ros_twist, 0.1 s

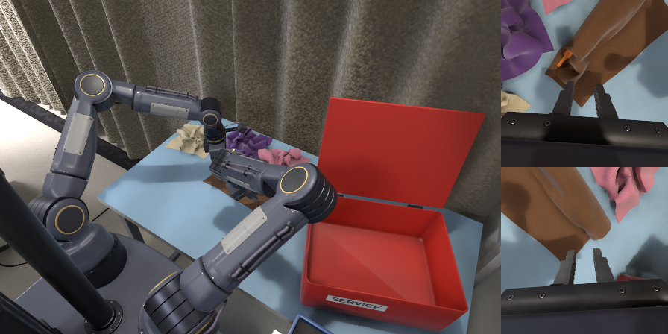R 502 -119 63, 44 -24 -87, 67 -55 49, 26. L 532 49 83, 6 -9 -99, -81 -59 0, 30. Base. Camera -66 -451 868, 59 38 -72, 54 -84 0

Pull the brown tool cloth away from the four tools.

right_twist: {linear: {x: -0.024, y: -0.002, z: 0.004}, angular: {x: 0.23, y: 0.26, z: -0.59}}
right_gripper: {position: 0.023}
left_twist: {linear: {x: -0.034, y: 0.037, z: 0.002}, angular: {x: 0.06, y: 0.02, z: 0.60}}
left_gripper: {position: 0.030}
cmd_vel: {linear: {x: 0.000, y: 0.000}, angular: {z: 0.00}}
